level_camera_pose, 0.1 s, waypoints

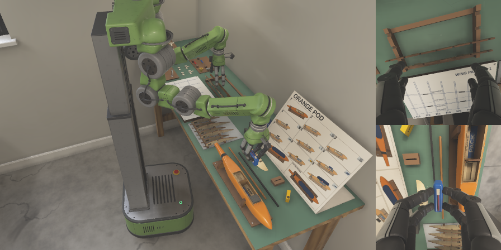R 249 880 833, 0 100 1, -94 1 -34, 14, tips 18 -15 146, 18 15 146, -18 14 146, -18 -15 146. L 150 895 1458, 0 100 0, 14 0 -99, 126, tips 18 74 147, 18 -74 147, -18 -74 147, -18 74 147. Base. Camera 998, -1 65 76, 100 2 0
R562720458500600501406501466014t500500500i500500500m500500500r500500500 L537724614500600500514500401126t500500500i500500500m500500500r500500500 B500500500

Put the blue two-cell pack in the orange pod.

R557718443500600500407500463000t500513495i500483492m500481491r500520492
